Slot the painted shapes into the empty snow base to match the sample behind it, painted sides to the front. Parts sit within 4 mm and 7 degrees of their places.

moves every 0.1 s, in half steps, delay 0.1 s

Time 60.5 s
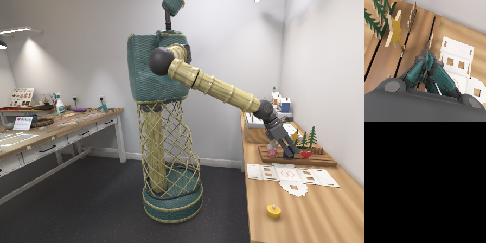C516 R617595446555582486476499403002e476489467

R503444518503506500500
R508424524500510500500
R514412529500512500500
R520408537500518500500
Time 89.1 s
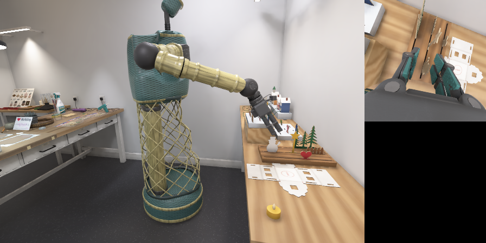C516 R606575467552584487477500403038e462484470

hold
R506494505500504500500
R515486514499508498500
R530480527499514498500
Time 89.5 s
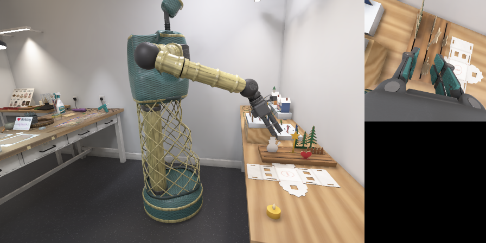C516 R607574468552584486475500403038e463486470

R546478538496520498500
R561476552496528498500
R572478559495534496500
R577482562493536498500
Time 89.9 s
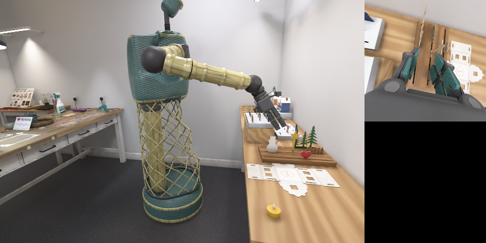C516 R618569477550583475459498409038e477491468

R579484565493536498500
R579488565493538498500
R576492565492538496500
R575494566494536495500
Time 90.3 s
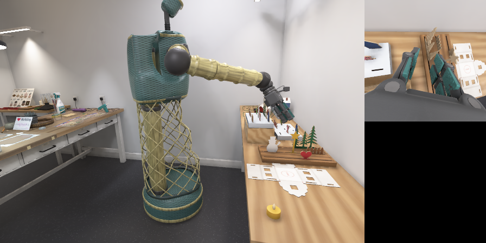C516 R633567488544581460438495422038e499492466

R574494569495536496500
R570498573495536496500
R562502579493536498500
R548510587493538498500
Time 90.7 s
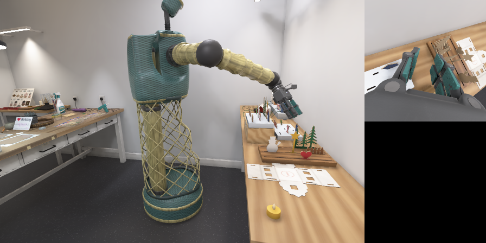C516 R649566502534577446419494442038e534484471

R538514594495538496500
R529518598495536496500e638474574
R524520602495536496500e630488583
R521524604493538498500e621496587
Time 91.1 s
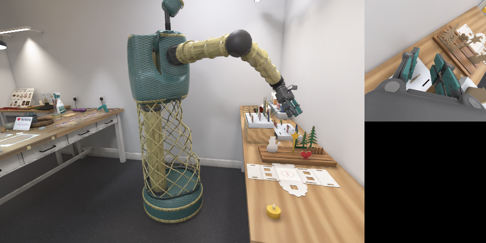C516 R658569521519573435406495466038e567474486

R524524602495538496500e613504593
R525526599495536496500
R522526596496536498500
R521530592496536498500
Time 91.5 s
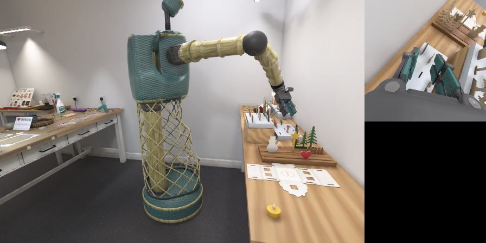C516 R662574543502570428400496494038e592474507

R523532580496532498500
R520532563498526497500
R513526548498520497500
R505514534499512498500
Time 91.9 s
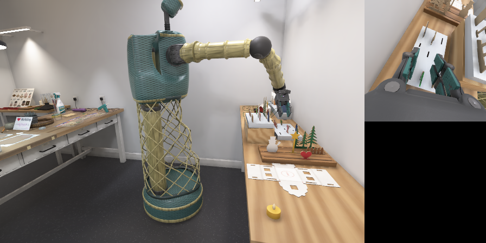C516 R667582562484567427402499520038e609480529

R501506522500506500500
hold
R500500500
hold
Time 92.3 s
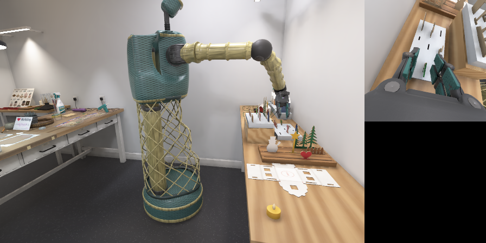C516 R668583566481566428403499525038e610481532

hold
hold
hold
R498498501
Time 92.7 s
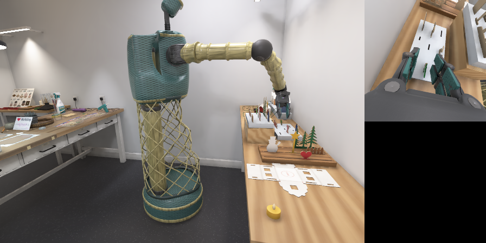C516 R668583566481567428403499524038e610481531

R497496502
hold
hold
hold
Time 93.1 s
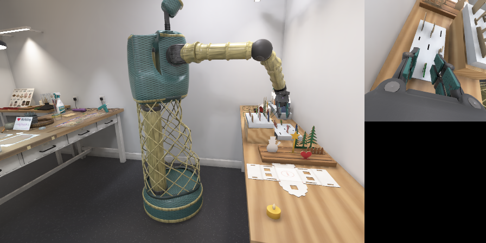C516 R668583566481567428403499524038e610481531

hold
hold
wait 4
R496504501
R492510503499500498482
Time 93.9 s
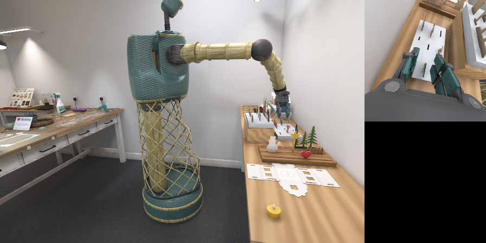C516 R667583566481567428403499524038e610481531

R488522504
R488530504
R491534502
R496530501
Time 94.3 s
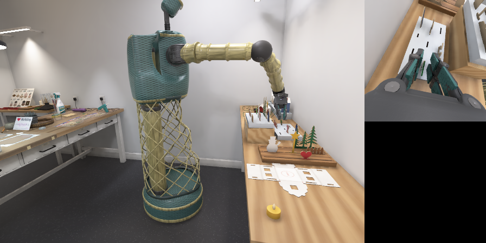C516 R665587567482566428403500524020e610483532

R498524501
R500514503
hold
hold
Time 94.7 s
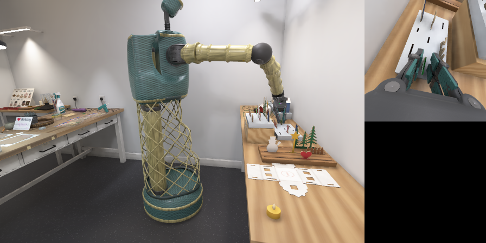C516 R665593567481566428403499524020e611486534

R499498498500500500480
hold
hold
hold
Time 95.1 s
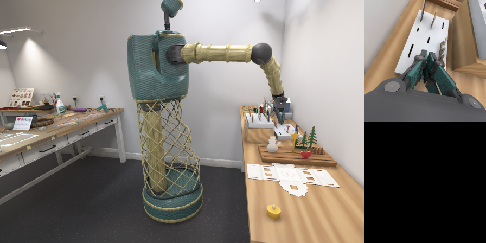C516 R665593566481566428403499524002e611486533

hold
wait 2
R500500503
hold
R500500500
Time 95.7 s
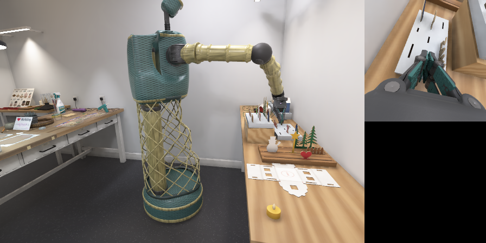C516 R665593567481566427403499524002e611486534

hold
hold
R501496502
R501490502
R500482500504500499500
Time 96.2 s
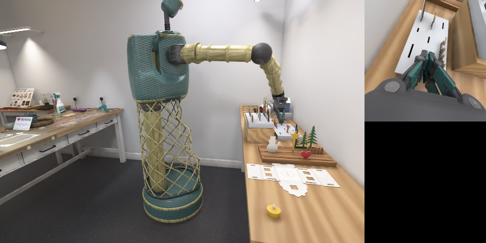C516 R665592567481566428403499524002e611486534

R497474500510500497500
R496474498518500494500
R496480495527500492500e462488439
R498490494534500492500e454494432
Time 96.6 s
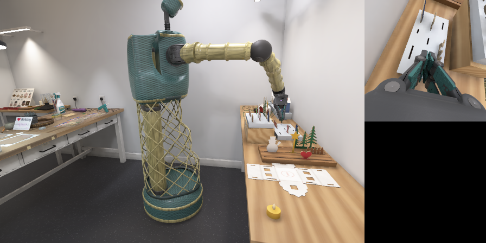C516 R665588566484574435403500524002e608482528

R498496491536502491500e454496435
R498500494536502491500e449498436
R496500495536500491500
R497500492536500491500
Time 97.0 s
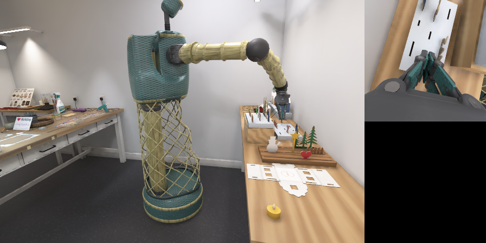C516 R665587564489591459403499524002e596481511

R497504492537500490500
R498502494537500490500
R498502494537500490500
R498502494536500491500
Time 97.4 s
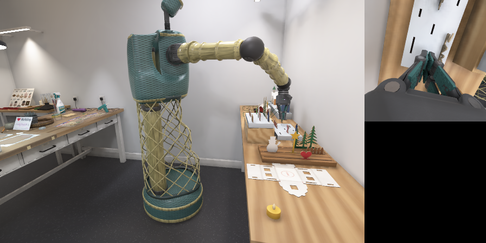C516 R664588563495598482403499524002e587481502

R498502494536500491500
R496504495537500490500
R496504495537500490500
R496506495533500490500
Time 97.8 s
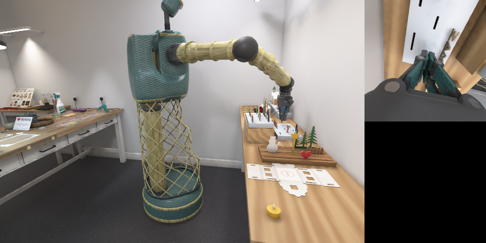C516 R664589562501600508403499524002e576482492

R499506496527500492500
R499506498518500497500
R500502500510500497500
hold
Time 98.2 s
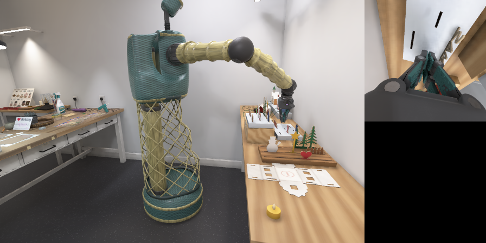C516 R664590561505597525403499524002e569483488

hold
R498500501
R498500501
hold
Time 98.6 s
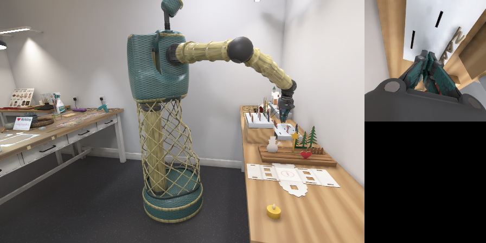C516 R664590561506596526403500524002e569483487

hold
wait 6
R498506504
R499512506
R499512506
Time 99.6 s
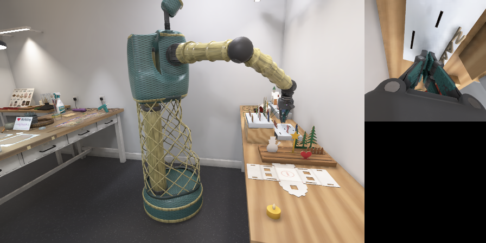C516 R664591561506596526403500524002e569483487

R500508503
R498510501
R498512501
R500514503
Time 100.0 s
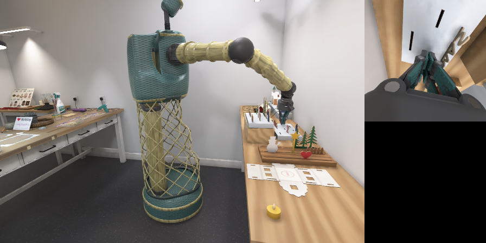C516 R664593562506596526403499524002e570483488

R501514502
hold
hold
R498500501500500500510
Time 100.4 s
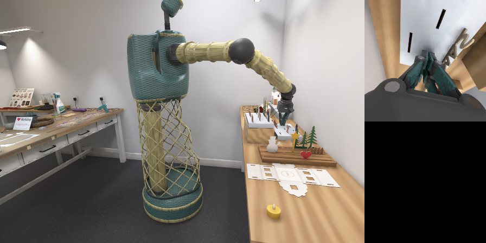C516 R664596562506596527403499524002e571484489

hold
hold
hold
hold
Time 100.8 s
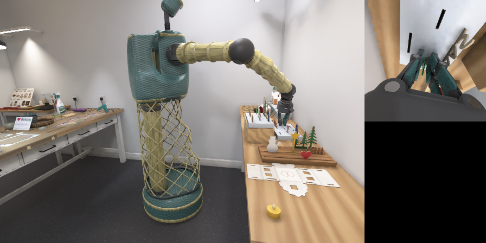C516 R664596562506596527403499524016e571484489

R499488498
R499478496497498500500
R495466484496494498500
R490458470494488495500
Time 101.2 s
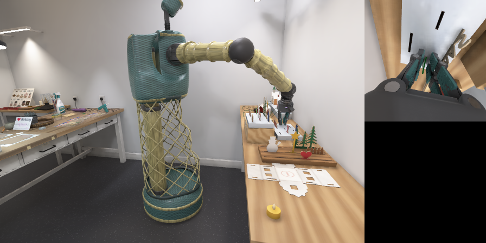C516 R664594561506596526403500524016e570483488

R484456449490482493500
R482458433487476492500
R478466424484470492500
R477470417481468492500
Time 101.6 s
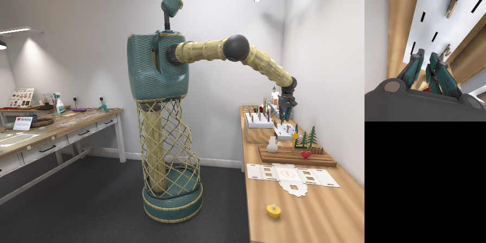C516 R661584549508598519401507508016e559480481

R476474415480468490500
R476476415482468489500
R476478415482468489500
R476482415482468489500
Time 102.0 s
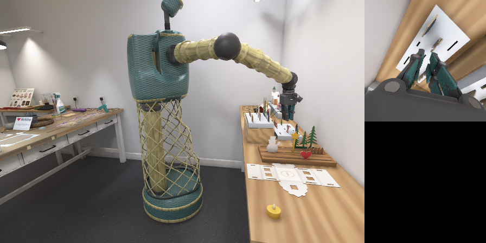C516 R657579532512599510402513485016e549479476

R477484417480468490500
R474488419481468492500
R468490424481468492500
R459490428482468489522e430494480
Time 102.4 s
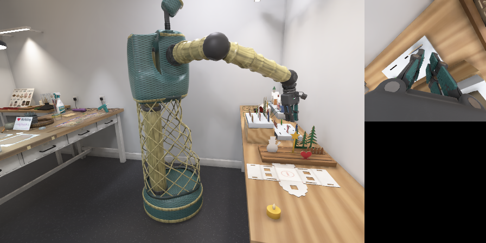C516 R651576511519598499411517457016e532479470

R448490437482468489500e421490482
R440488443482468489500e415490484
R436488448482468489500
R431488452482468489500
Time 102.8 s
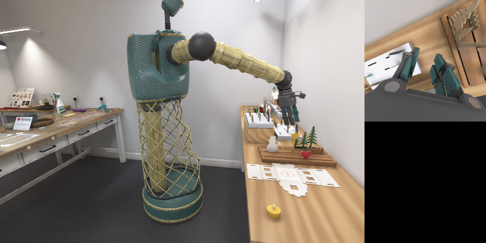C516 R642575497527596493424517437038e518477467

R428490454480468490500
R428490454480468490500
R430490453482468489500e414480502
R431490452483468490500
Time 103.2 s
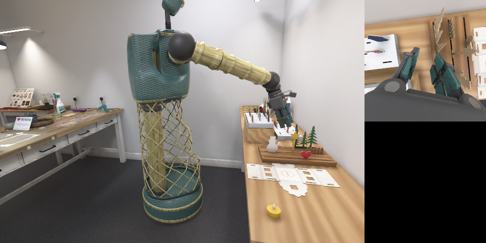C516 R627573485537592488443513419038e496475465

R431494452483468490500
R434500455483468490500
R442506459484474492500
R455510466488480494500
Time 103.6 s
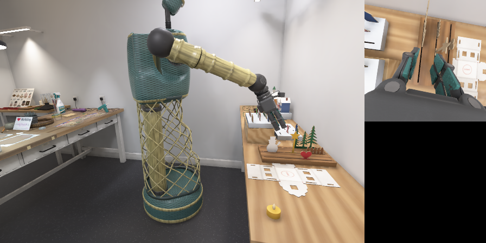C516 R611572472549586487468504405038e471469468

R472512479492486496500
R484512489496492498500
hold
R499506498
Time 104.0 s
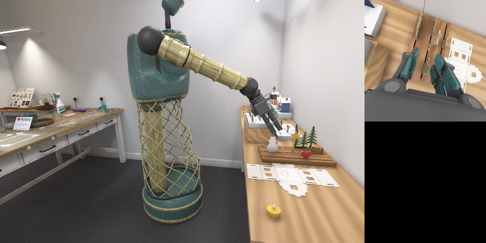C516 R606573468553584487476500403038e467468469

hold
hold
hold
hold
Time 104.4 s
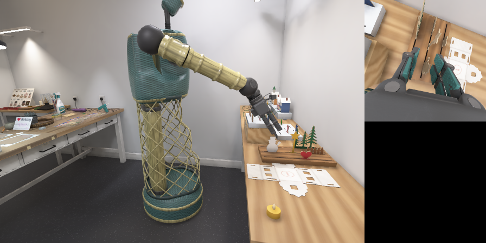C516 R606573468553584487476500403038e468468469

R502508499
R502510496
R502508496
hold
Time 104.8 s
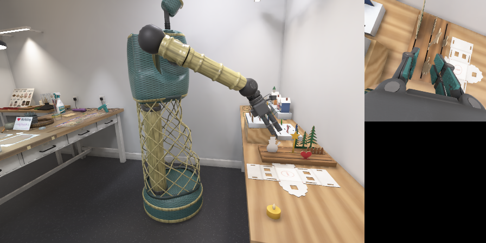C516 R606574468552584487476500403038e469468468

hold
hold
hold
R501500502
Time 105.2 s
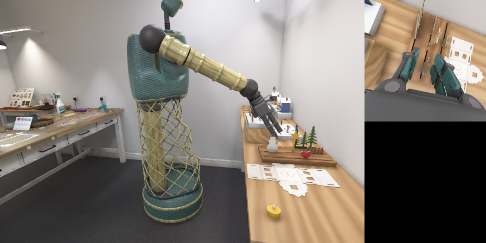C516 R606575467552584487476500403038e470468468

hold
hold
hold
hold
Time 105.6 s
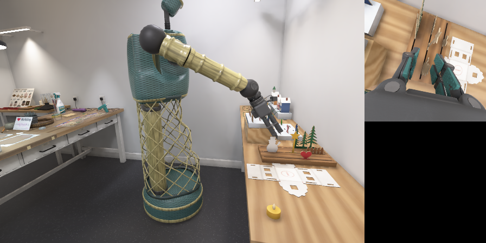C516 R606575467552584487476500403038e470469468

hold
hold
hold
hold
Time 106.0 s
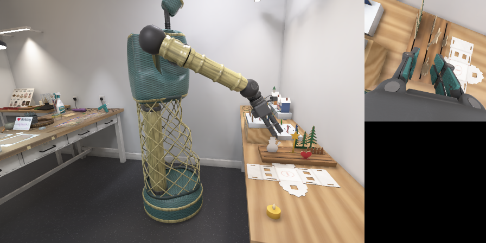C516 R606575467552584487476500403038e469469468

hold
R496496508
R496492511
hold
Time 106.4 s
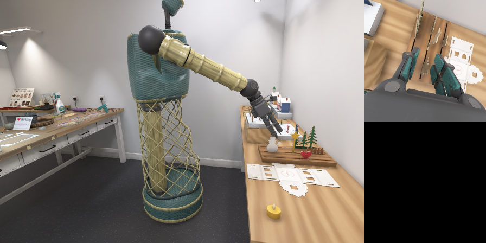C516 R606575467552584487476500403038e468468469

R498496507
hold
hold
hold
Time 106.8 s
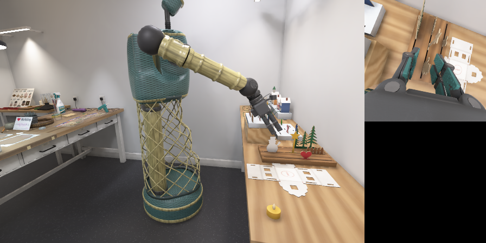C516 R606574468552584487476500403038e468468469

hold
hold
hold
hold
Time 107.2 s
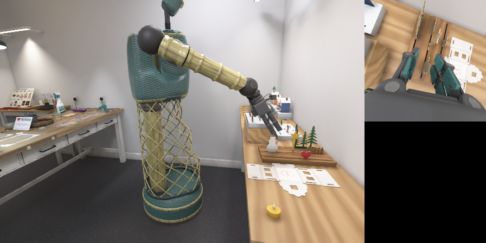C516 R606574468552584487476500403038e468468469

hold
R502506499
R502508499
R502506499
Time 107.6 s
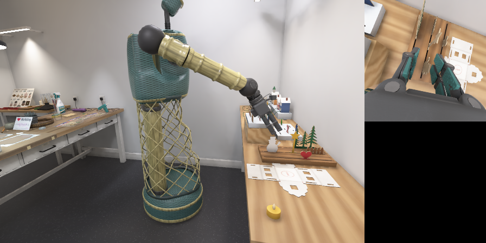C516 R606574468552584487476500403038e468468469

hold
hold
hold
R498506497e504506499
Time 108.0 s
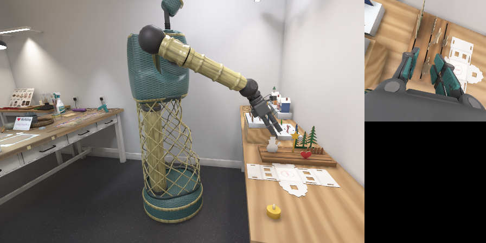C516 R606575468552584487476500403038e469469468

R496512491500500500494e504508499
R496526488
R496538488500500500491
R498552494
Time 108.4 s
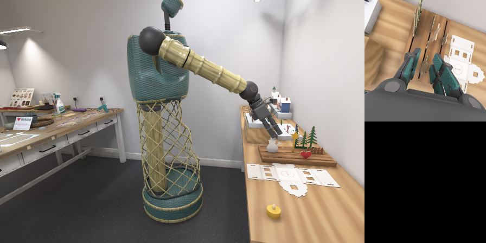C516 R605579465552584487476500403029e469470468

R498560497
R500558500
R498552501
R500538503
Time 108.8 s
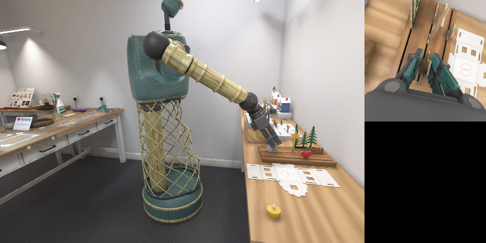C516 R605591464552584487476500403024e474475467

R497524502
R498510504
hold
hold
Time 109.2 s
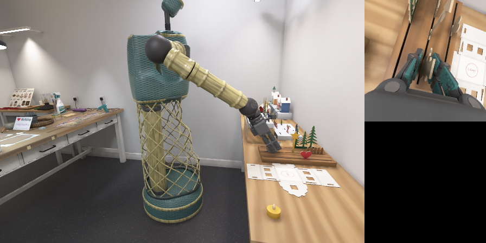C516 R605596464552584487476500403024e475478467

R498496507500500500476
hold
hold
hold
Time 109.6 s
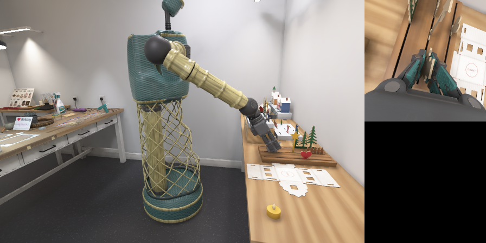C516 R605596464552584488476500403003e474478467

hold
hold
hold
hold
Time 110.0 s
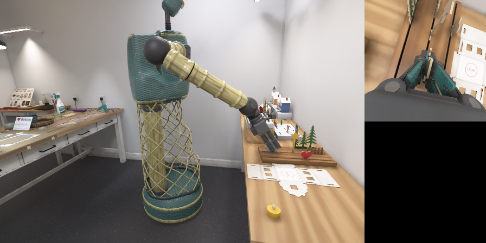C516 R605596464552584487476500403002e473478467

hold
hold
hold
hold
R499490506
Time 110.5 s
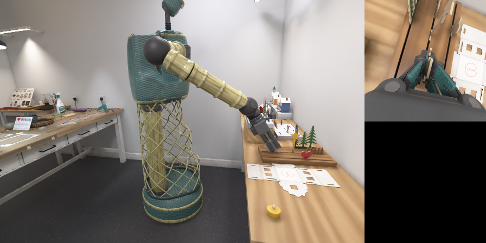C516 R605596464552584487476500403002e473478468

R500478507
R510464513500506500500
R521452522500512500500
R537442532500520500500
